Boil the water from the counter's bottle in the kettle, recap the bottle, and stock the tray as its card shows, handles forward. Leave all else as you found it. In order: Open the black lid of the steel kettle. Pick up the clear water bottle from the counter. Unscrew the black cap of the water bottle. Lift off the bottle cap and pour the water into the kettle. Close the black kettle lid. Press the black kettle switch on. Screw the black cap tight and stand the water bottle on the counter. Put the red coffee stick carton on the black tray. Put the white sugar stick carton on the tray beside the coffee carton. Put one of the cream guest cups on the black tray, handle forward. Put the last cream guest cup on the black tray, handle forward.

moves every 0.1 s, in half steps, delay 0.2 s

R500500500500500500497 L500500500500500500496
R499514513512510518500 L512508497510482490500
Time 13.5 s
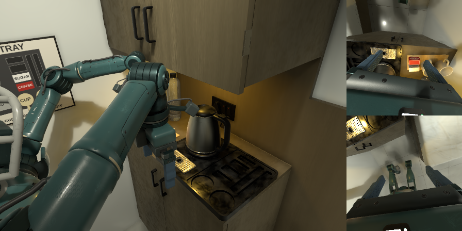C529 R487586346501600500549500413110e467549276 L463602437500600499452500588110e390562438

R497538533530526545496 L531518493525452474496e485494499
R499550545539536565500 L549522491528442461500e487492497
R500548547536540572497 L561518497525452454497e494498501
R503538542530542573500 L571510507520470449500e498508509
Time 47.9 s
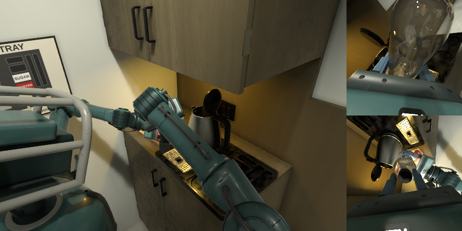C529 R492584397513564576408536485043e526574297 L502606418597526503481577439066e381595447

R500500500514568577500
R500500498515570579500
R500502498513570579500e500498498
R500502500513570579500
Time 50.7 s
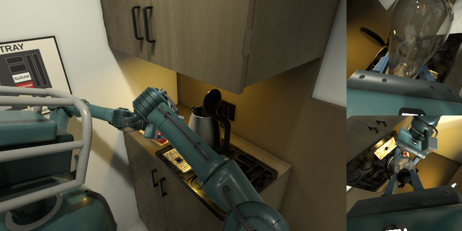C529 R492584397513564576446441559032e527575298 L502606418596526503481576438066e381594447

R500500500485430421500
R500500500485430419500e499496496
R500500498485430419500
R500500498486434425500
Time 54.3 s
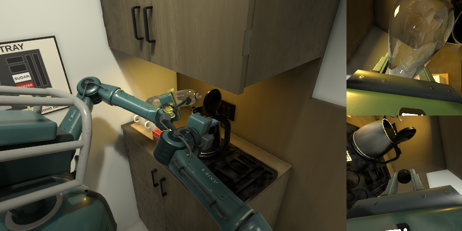C529 R526586390556526579529405511032e536593288 L496598469516509598529595487067e419574438

hold
L498492498504500509500
L498486498508500517500
L498484498510500520500
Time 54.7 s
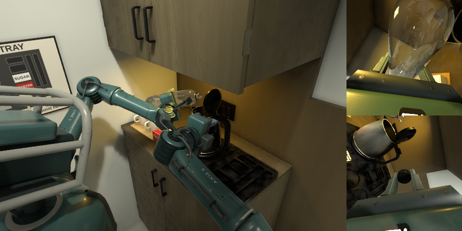C529 R525586390556526579529405511032e536593288 L496598469515509598528595487067e419573438

L498484500510500518500
L500484500508500517500
L500486500508500517500
L500488500507500515500
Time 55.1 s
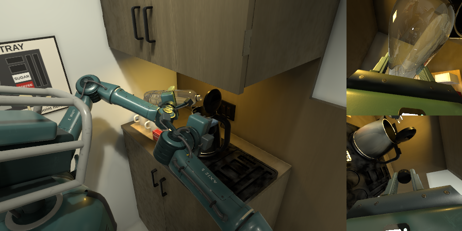C529 R525586390556526579529405511032e536593288 L495595469515505599514599493067e419571437

L500488500507500513500
L500488498506500509500
L500490498504500507500
L500492498504500507500
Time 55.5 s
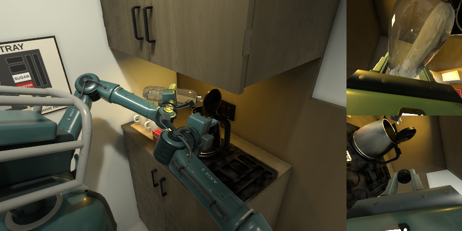C529 R525586390556526579529405511032e536593288 L495592469514501599504600498067e420569435

L500492500504500507500
L500492500504500507500
L500492498504500507500
L502492498503500505500
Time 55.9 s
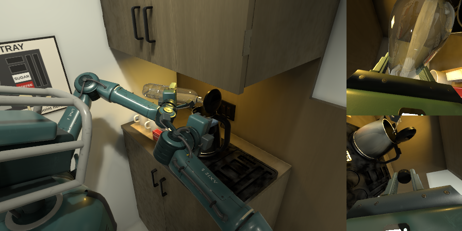C529 R526586390556526579529405511032e536593288 L495591469514500599499600500067e420568435

L502492498503500505500
L500492500503500505500
L500492500504500507500
L502492500504500507500
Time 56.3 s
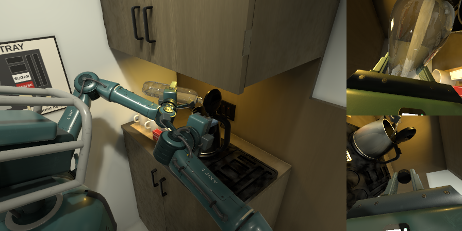C529 R526586390556526579529405511032e536593288 L496590469514498599495600503067e420567434

L502490498503500505500
L502490498503500505500e500490492
L500492498503500505500e500490492
L502492498503500505500
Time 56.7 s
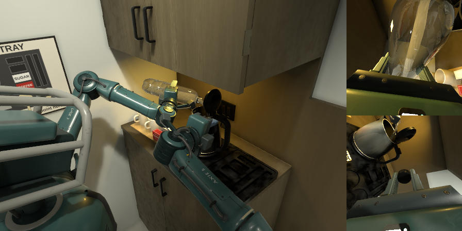C529 R526586390556526579529405511032e536593288 L496588469514496599490599505067e420567433

L502492500503500505500
L502490500503500505500
L500492500501500506500
L500492498501500506500
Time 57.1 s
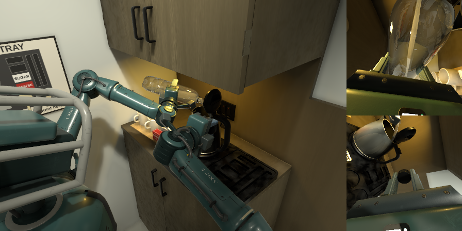C529 R525586390556526579529405511032e536593288 L496587468515494599485599508067e420565432

L502492498503500505500
L504492499503500505500
L502492500504500507500
L502492498504500507500
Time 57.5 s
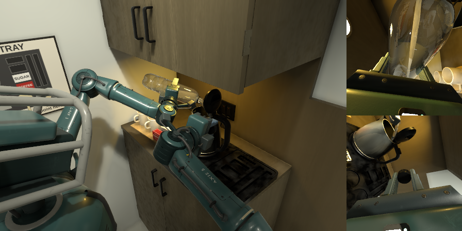C529 R525586390556526579529405511032e536593288 L497585468515493599480598510067e420564431

L503492497503500505500
L504492499503500505500
L502494500503500505500
L502494498503500505500
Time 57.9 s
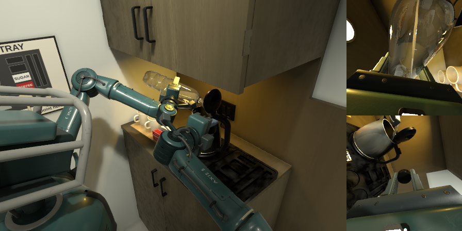C529 R525586390556526579529405511032e536593288 L497583468515491598475596512066e421563430

L502492498501500506500
L503492497501500506500
L504492499503500505500
L502494500503500505500
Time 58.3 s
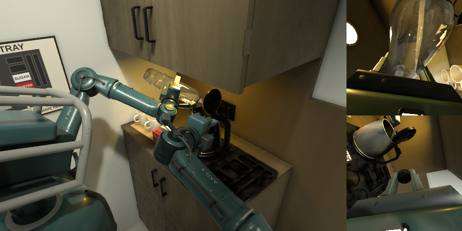C529 R525586390556526579529405511032e536593288 L498582467516490598470594514066e421562429

L502494498503500505500
L503494497504500507500
L503494497504500507500
L504494499503500505500
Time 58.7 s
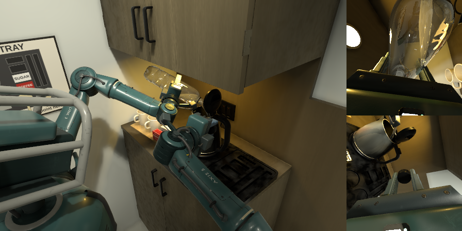C529 R525586390556526579529405511032e536593288 L498581467516488598466593517066e421561428

L504494499503500505500
L504494499503500505500
L503494497503500505500
L503494497501500506500
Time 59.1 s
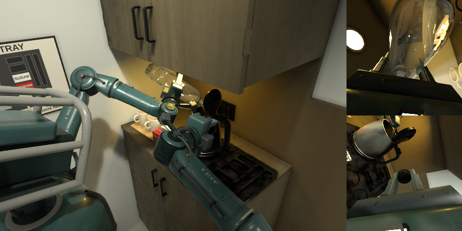C529 R525586390556526579529405511032e536593288 L499580467517486598462590519066e422561427

L503492497502500508500
L503492497504500507500
L504494499503500505500
hold
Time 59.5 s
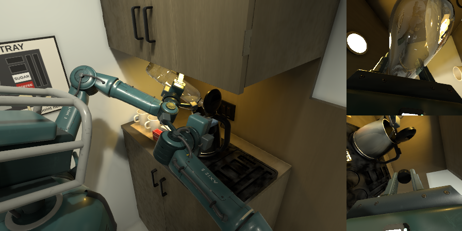C529 R525586390556526579529405511032e536593288 L500578466518486597457588521066e422560426

L500498500
hold
hold
hold
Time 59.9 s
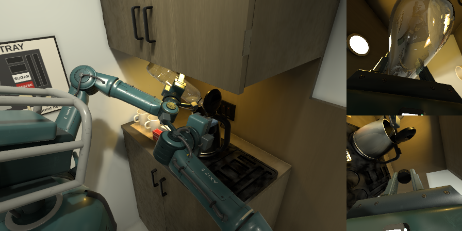C529 R525586390556526579529405511032e536593288 L501578466518485597455587522066e422559426

hold
hold
hold
hold
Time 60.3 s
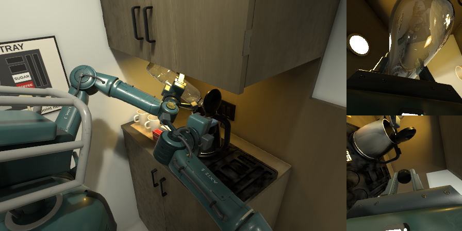C529 R525586390556526579529405511032e536593288 L500577466518485597455587522066e422559426

hold
hold
hold
hold
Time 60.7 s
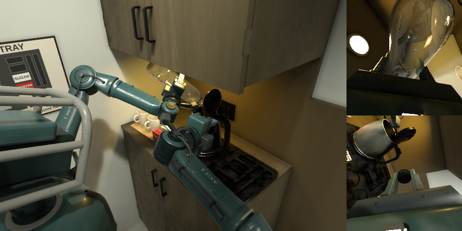C529 R525586390556526579529405511032e536593288 L500577466518485597455587522066e422559426

hold
hold
hold
hold
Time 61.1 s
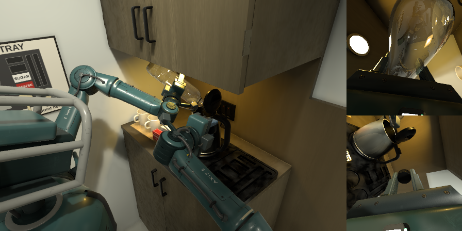C529 R525586390556526579529405511032e536593288 L500577466518485597455587522066e422559426

hold
hold
hold
hold
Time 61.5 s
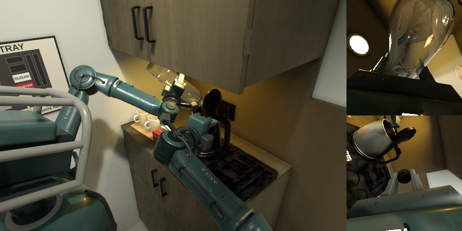C529 R525586390556526579529405511032e536593288 L500577466518485597455587522066e422559426

L493518504492500481500
L485538507482502463500
L482546510478502456500
L484544510478500456500
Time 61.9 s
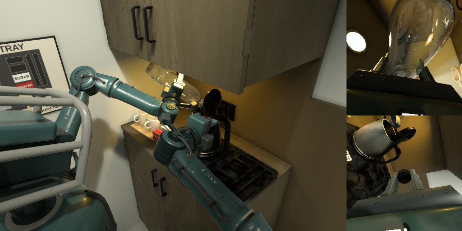C529 R525586389556526579529405511032e536593288 L499580467517487598464592518066e422560427

L487542507478500456500
R501500506 L491540504476500454500
R505496532 L496538501476500456500
R509494560 L500536500478502456500e496522517
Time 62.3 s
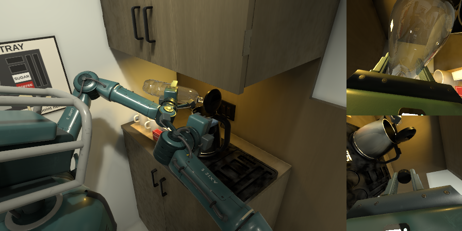C529 R526586390556526579529405511032e536593288 L496589468515499599497600502066e420567433

R510494576 L500528498479506458500
R512492577 L494516493477512462500
R517494572 L492502490478520466500
R522496565 L489490486479528470500
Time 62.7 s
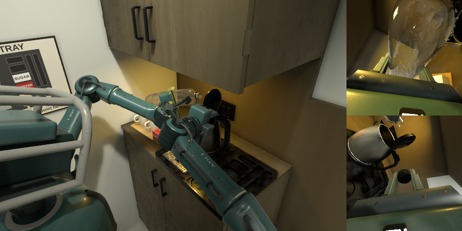C529 R527585400556526578529405511032e534592296 L496596468518509598526596487066e418572438

R529496557 L486488483478534474500
R535498550 L484492483476536474500
R538502545 L482504483476536474500
R539502541e489500523 L480514484475536477500
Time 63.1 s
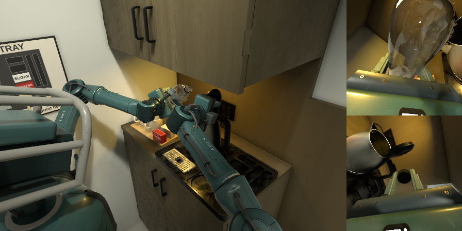C529 R532583415556526578529405511032e531592307 L493595465540518590543583464066e403577443

R541502540e488498521 L478522484473536477500
R539500537 L480522484473532479500
R523502524 L487514488483520487500
hold
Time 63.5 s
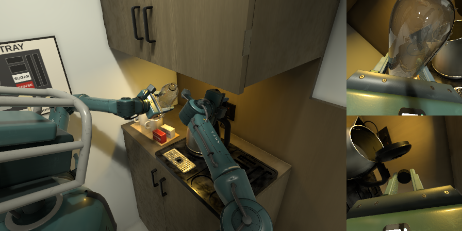C529 R541584424556526578529405511032e528592312 L489597461566524571543565438066e383590446

hold
hold
hold
R490498512
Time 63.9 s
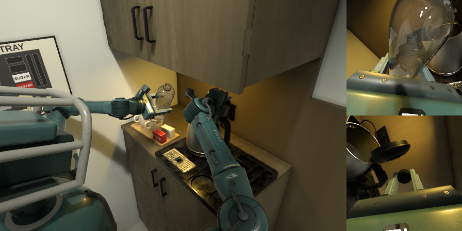C529 R544584427556526578529405511032e527593314 L487599459573525563541558430066e376596446

R478498523
R471500529
R473500528
R475500528
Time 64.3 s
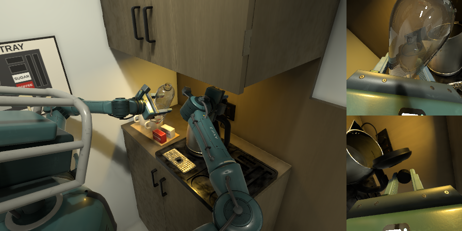C529 R541584431556526579529405511032e526592317 L487599460573525563541558430066e376596446

R475500528
R474504530498500502500
R476504530497500503500
R478506529495500503500
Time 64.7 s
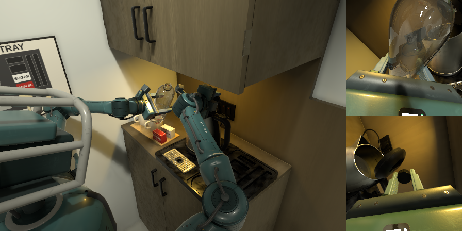C529 R535584437556526578529405511032e521592323 L487599460573525564541558430066e376596446

R478508529493500506500
R480510531491500506500
R482510529491500506500
R484512522495500505500
